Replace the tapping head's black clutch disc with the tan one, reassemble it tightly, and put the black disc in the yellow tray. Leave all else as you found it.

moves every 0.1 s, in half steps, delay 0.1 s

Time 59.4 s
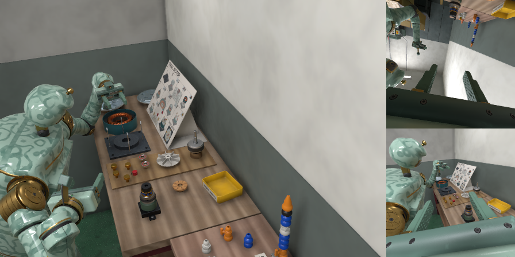C531 R419663457504509600599483497074e404729410 L415676590544508410590498544054e357734653

R492464500500500498500e452458474 L494464499e488460502
R494452499e452444474 L494452499e486448503
R496444499e459434475 L496444501500500498500e489438506
R498448500e466438480 L498446500e489440506
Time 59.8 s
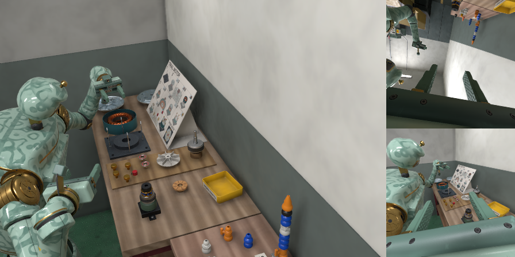C531 R418655457504509599598482497074e396721405 L414667590543508410590497543054e356726654

R500456500e471446487 L500456500e489448504
R500458500e474452491 L500460500e488452502
R500460500e474452491 L500460500e488452502
R500460500e474450491 L500460500e490452502
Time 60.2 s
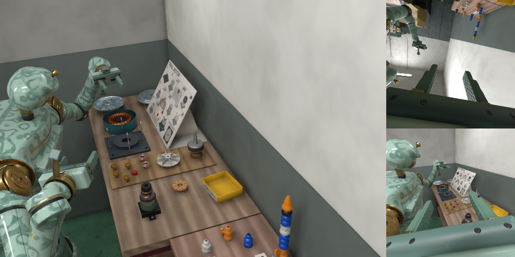C531 R418645457504509599598482497074e389708402 L414657590543508410590497543054e353714655

R500460500e476450490 L500460500e490452502
R502460500e476450490 L500462500e488452502
R502464500e476450490 L502464500500498502500e488452502
R502470500500500502500e474456493 L502470500e487456498
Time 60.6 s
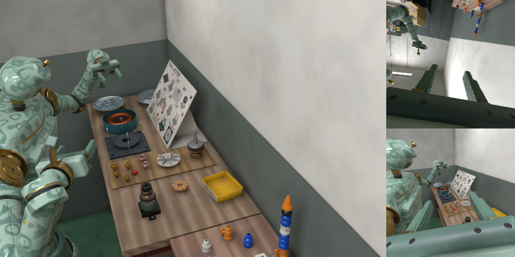C531 R418636457504509599598482497074e384697400 L414649590543508410590497543054e351704655

R502484502e475468495 L502484502e485470497
R502496502e483484495 L502496502
R502500500
hold
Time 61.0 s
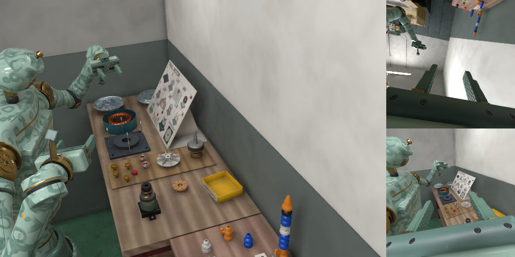C531 R419634457504509599599483497074e379691398 L415646590544508410590498544054e348698655

hold
hold
R501510504498502500500 L502496491506504499500
R508526511496502501500 L510494480512508500500
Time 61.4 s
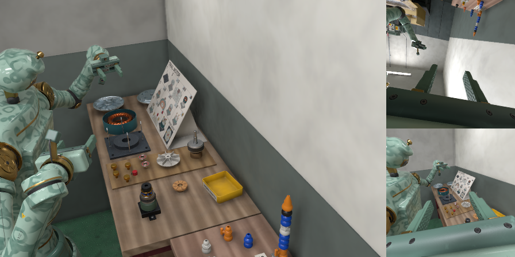C531 R419634457505509599599483497074e379690398 L415646590544508410590497544054e348698655

R516552519493504503500 L518492464520512498500
R521574526487508507500 L522492453526516495500
R526586530485510507500 L523496451528518495500e550416517
R526592530485508507500 L522500453528516495500e573444496
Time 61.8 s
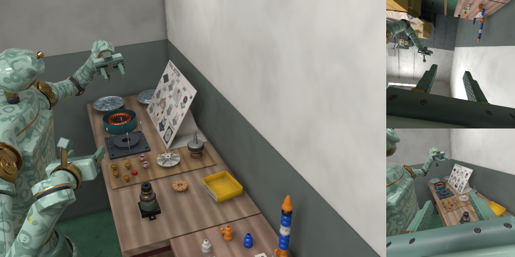C531 R423646462508516598599486494074e377695399 L419645582535522409594489533054e354684660

R529598533483508507500 L523504449529518494500
R531602535483510507500 L522506445532518496500
R531604535483512509500 L522512445532518496500
R529604533481512510500 L520518445531520494500
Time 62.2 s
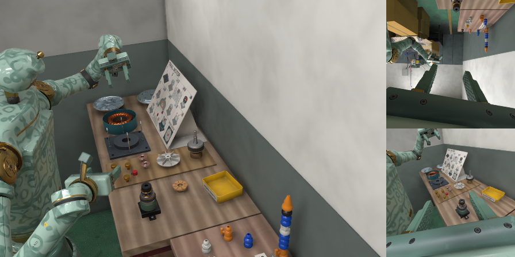C531 R430668469514528595599491489074e372701401 L424646571524541412597481517054e371674657

R531604535481512508500e491518508 L520522447533520494500
R531604535481510508500e496520511 L521526449534518496500
R531602533483510507500 L519532450532518496500
R531602533483512507500 L517536450531518494500
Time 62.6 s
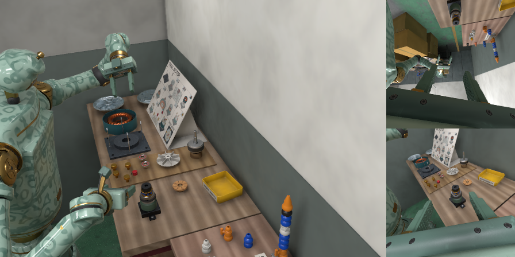C531 R437691477518541589598495482074e369705403 L429651560513560421597476497054e389667648

R531604535481512508500 L517542452531518494500
R533602532481512508500 L517544452532518496500
R530598531483512507500e515526526 L517550452532520496500
R528586527485510507500 L515554452529520494500
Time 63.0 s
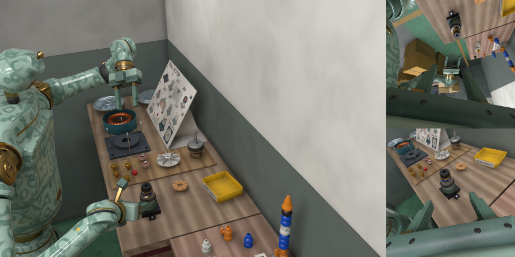C531 R443713484522553582597498475074e371708406 L433661549505577436594476478054e400661638

R521564523489508506500 L514558455529518494500
R513542514493506503500 L514562455531518494500
R505520505 L513566453531518494500
R502506500 L513570453531518494500
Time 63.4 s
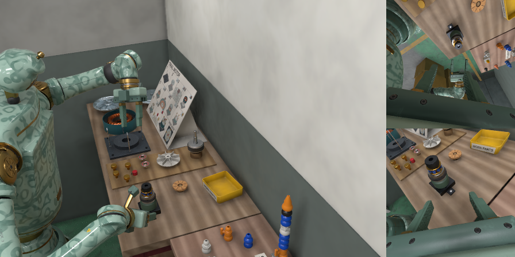C531 R447726488524560577595500470074e374713411 L436674539500589455589479459054e409656626

R500500500 L514576455531520494500
L514580457532520496500
L512582457532518496500
L510586455531518494500
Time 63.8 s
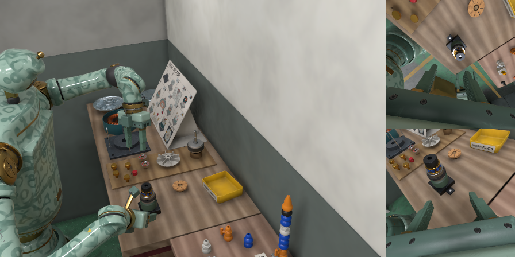C531 R447726488524560576595500470074e374713411 L439691529497597477581489443054e415653610

L511584459527518493500
L509576464524516496500
L505556475518510497500
L501536484512510498500
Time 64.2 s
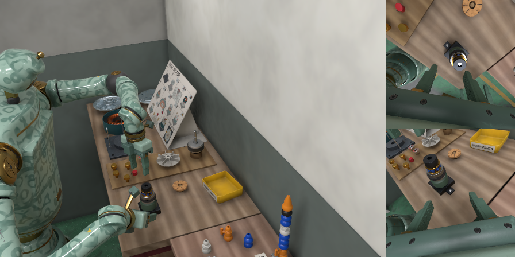C531 R447726488524560576595500470074e374713411 L441708521499600497573499432054e419654593

L500516492506540497500e501504484
L502504498502580500500e499494496
L500500500500604502500
L498498500500608502500
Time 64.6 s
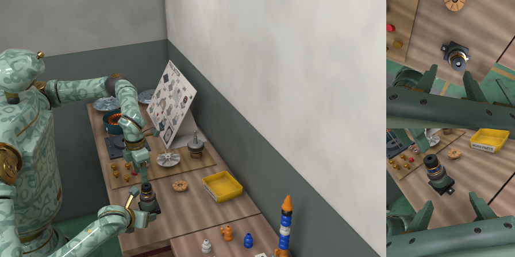C531 R447726488524560576595500470074e374713411 L442712520500600501540501408054e420654588

L498498500500574500500
L498498500500532500500
hold
hold
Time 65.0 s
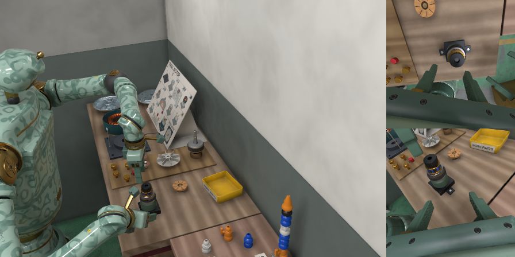C531 R447726488524560576595500470074e374713411 L442712519500600500497500400054e419651588

hold
hold
hold
R498498500 L498498500
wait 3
L507504497500502500500
L513510491500504500500
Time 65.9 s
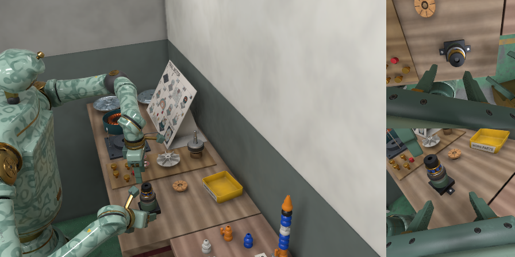C531 R447726488524560576595500470074e374713411 L441712519500600500497500400054e419651588

L518520488500508500500
L518528488500510500500
L513532491500510498500
L505532495500510498500
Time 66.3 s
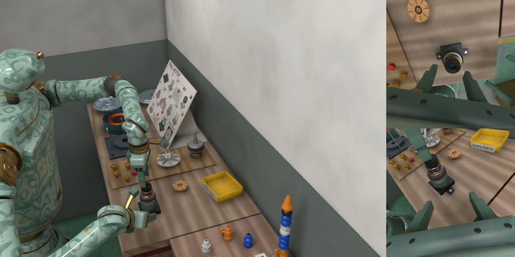C531 R447726488524560576595500470074e374713411 L445716517499600500492500400054e420653584

L500528500500508500500
L498522502500506500500
L500512500
hold
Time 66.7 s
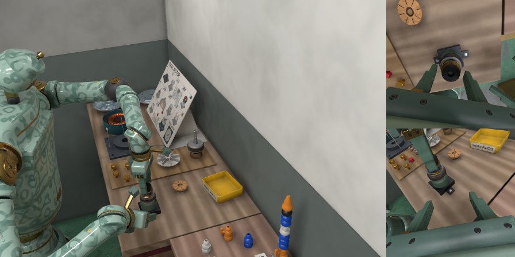C531 R447726488524560576595500470074e374713411 L446722517500600500486500401054e420657584

hold
hold
L498500500500500500460
L500500500500500500460
L500500500500500500460
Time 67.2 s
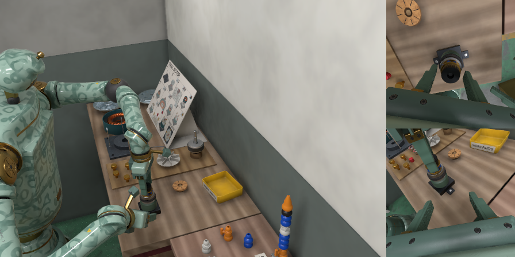C531 R447726488524560576595500470074e374713411 L446723517500600500486500401045e420657583

L500500500500500500490
L500500500500500500490
L500500500500498500490
L500500500500488500500
L500500500500476500500
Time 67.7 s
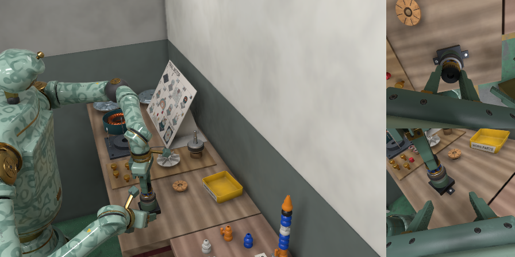C531 R447726488524560576595500470074e374713411 L446723517500600500487500401035e420657583

L500500500500470500500
L500500500500466500500e500512500
L500500500500464500500
L500500500500458498500
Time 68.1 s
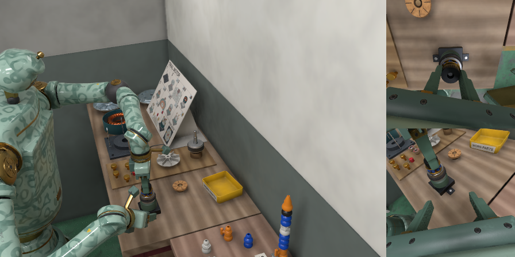C531 R447726488524560576595500470074e374713411 L446723517500600500510500400035e420658583

L500500500500446498500
L500500500498430498500
L500500500498412498500
L500500500498396498500
